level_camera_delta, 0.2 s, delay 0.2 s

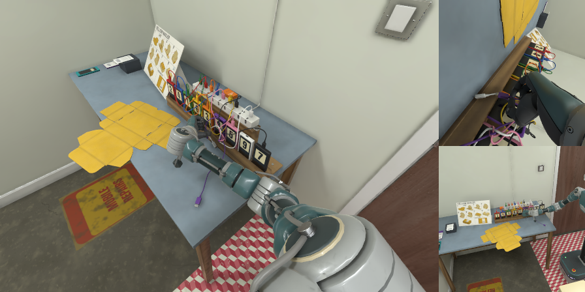R -44 556 620, 76 43 49, -59 11 80, 0, tips 18 38 106, 19 53 108, 6 45 64, -10 43 57, -22 42 52. Base. Head -41 46. Camera 1444, 0 72 69, 100 0 0

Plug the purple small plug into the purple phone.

R502418507503460507501t500506498i500496498m500500500r500500500l500500500 B500500500
